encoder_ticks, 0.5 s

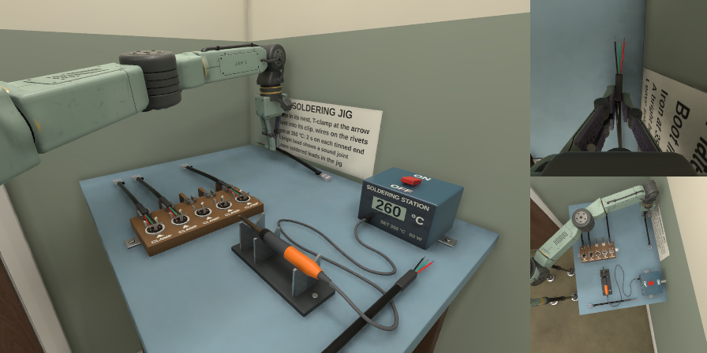R joints -37 98 92 33 -96 -92 -79, 902 251 52, 7 0 -100, 99 -12 7, 10. Torso joints 590. Base. Camera 325 -343 283, 62 68 -38, 74 -68 0
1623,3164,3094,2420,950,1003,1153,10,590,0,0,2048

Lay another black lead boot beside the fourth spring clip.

1396,3242,3049,2829,866,983,1168,0,589,0,0,2048
